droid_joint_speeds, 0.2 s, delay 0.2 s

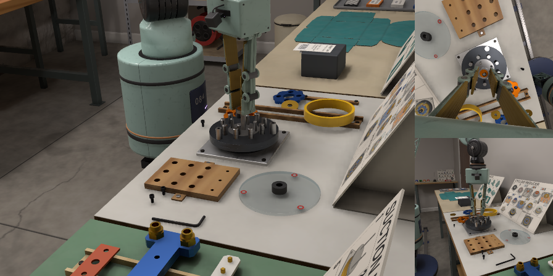R joints 48 28 110 0 42 73, 495 -509 932, 0 0 -100, -86 51 0, 30. Torso joints 11. Base. Camera 934 -1604 1413, -39 81 -43, 91 41 -6

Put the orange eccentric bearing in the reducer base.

[0.00, 0.04, 0.03, 0.00, -0.08, 0.00, 1.00, 0.000, 0.000, 0.000, 0.00]
